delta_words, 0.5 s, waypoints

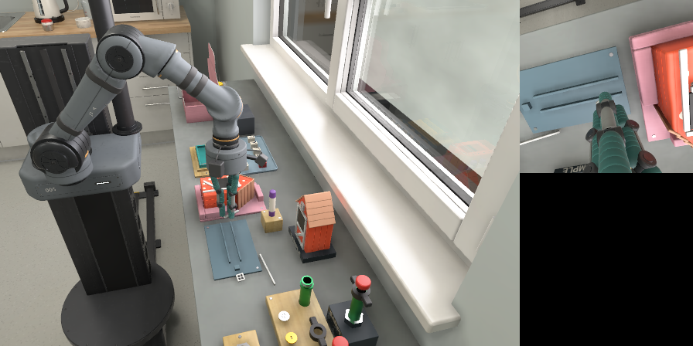R -78 668 750, -1 99 -10, -67 7 74, 14. Camera 1557, 1 58 81, 100 -1 0

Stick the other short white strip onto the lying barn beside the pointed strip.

R left 34 up 43 away 46 tipnear 6 ccw 32 tipright 22 close 2
